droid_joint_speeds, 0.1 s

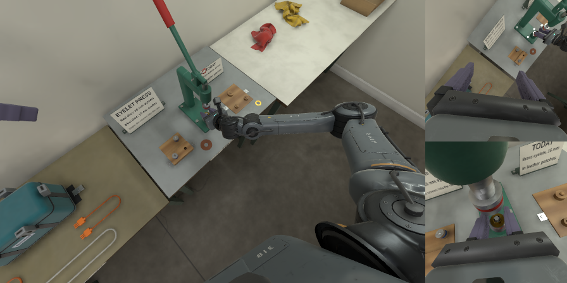R joints 47 52 -83 108 2 -51 -99, 576 -197 88, 81 8 -59, 9 -100 0, 34. L joints 136 45 -117 91 -70 32 -85, 571 249 470, 29 -31 -91, -72 -69 1, 94. Torso joints 463. Base. Camera 209 -27 750, 32 -18 -93, -48 -88 0

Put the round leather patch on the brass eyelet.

[0.01, 0.06, 0.04, 0.11, -0.07, -0.05, 0.04, 0.64, 0.00, 0.00, 0.00, 0.01, 0.00, 0.00, 0.00, 0.00, 0.001, 0.000, 0.000, 0.00]
